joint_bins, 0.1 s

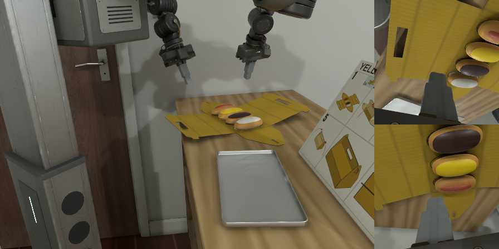R joints 71 33 -75 84 -73 -11 66, 598 -186 170, 16 31 -94, -93 36 -4, 0. L joints 84 11 -105 107 -54 -13 68, 436 -31 167, 3 -38 -93, 92 -35 18, 0. Torso joints 869. Base. Camera -428 -773 422, 70 62 -35, 64 -76 -5

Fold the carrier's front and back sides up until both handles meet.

130 127 125 125 128 128 123 1 127 129 127 131 129 124 129 0 128 128 128 128
